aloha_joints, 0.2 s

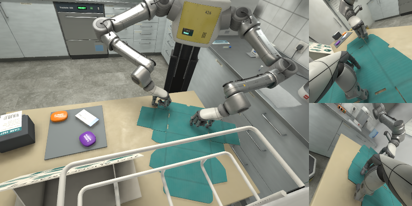R joints 51 58 -70 115 91 -38 -39, 535 -117 7, 7 14 -99, -3 99 14, 18, tips 16 26 123, 18 73 123, 7 47 80, -11 43 72. L joints 57 48 -66 98 90 -51 -32, 623 104 17, 0 -1 -100, -11 99 -1, 46, tips 12 -8 133, 16 -93 134, 7 -47 81, -11 -43 71. Torso joints 808. Base. Camera 1180 -131 686, -70 -3 -72, -16 98 12
[0.992, 0.829, -1.150, 1.713, 1.566, -0.885, -0.553, 0.45, 0.012, -0.008, 0.133, 0.016, -0.093, 0.134, 0.007, -0.047, 0.081, -0.011, -0.043, 0.071, 0.892, 1.014, -1.225, 2.001, 1.587, -0.664, -0.679, 0.17, 0.016, 0.026, 0.123, 0.018, 0.073, 0.123, 0.007, 0.047, 0.080, -0.011, 0.043, 0.072, 0.808, 0.000, 0.000, 0.000]

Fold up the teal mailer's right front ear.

[0.979, 0.813, -1.158, 1.685, 1.568, -0.877, -0.573, 0.42, 0.013, -0.013, 0.133, 0.015, -0.097, 0.134, 0.007, -0.046, 0.080, -0.011, -0.043, 0.072, 0.897, 0.993, -1.229, 1.992, 1.573, -0.664, -0.662, 0.07, 0.016, 0.028, 0.123, 0.018, 0.073, 0.123, 0.007, 0.047, 0.080, -0.011, 0.043, 0.071, 0.807, 0.000, 0.000, 0.000]
